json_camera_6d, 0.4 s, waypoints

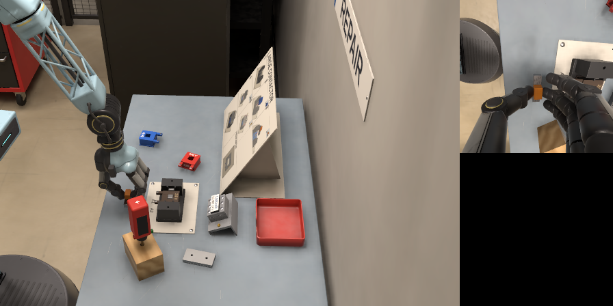R -292 112 1583, 8 75 65, 100 -5 -7, 11, tips 0 -16 176, 30 26 178, 0 18 176, -30 27 178. Base. Camera 1186, 1 -75 -66
{"arm": {"position": [-0.292, 0.112, 1.583], "rotation": [0.018, -0.658, 0.753, 0.997, -0.049, -0.066], "gripper": 0.011, "thumb": [0.000, -0.016, 0.176], "index": [0.030, 0.026, 0.178], "middle": [0.000, 0.018, 0.176], "ring": [-0.030, 0.027, 0.178]}, "base": [0.000, 0.000, 0.000]}

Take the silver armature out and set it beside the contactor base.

{"arm": {"position": [-0.299, 0.131, 1.600], "rotation": [0.017, -0.658, 0.753, 0.997, -0.048, -0.065], "gripper": 0.000, "thumb": [0.000, -0.005, 0.171], "index": [0.030, 0.026, 0.178], "middle": [0.000, 0.006, 0.172], "ring": [-0.030, 0.026, 0.178]}, "base": [0.000, 0.000, 0.000]}
